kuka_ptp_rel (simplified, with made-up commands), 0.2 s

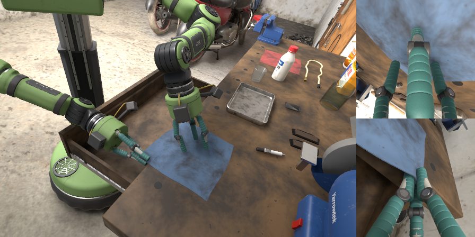R joints 52 -3 -102 60 -58 -32 -137, 554 219 880, 70 70 -14, 19 0 98, 4. L joints 48 53 -56 100 39 -87 -12, 544 351 909, 36 29 -89, -69 -56 -46, 54. Torso joints 776. Camera 859 169 1315, -69 27 -68, 24 96 13

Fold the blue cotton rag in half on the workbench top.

R: PTP_REL {A1 0.18, A2 0.20, A3 0.07, A4 0.31, A5 0.34, A6 0.09, A7 -0.24}
R: GRIP(0.0)
L: PTP_REL {A1 5.46, A2 -6.78, A3 0.01, A4 -13.63, A5 2.03, A6 0.55, A7 -7.18}
L: GRIP(45.7)
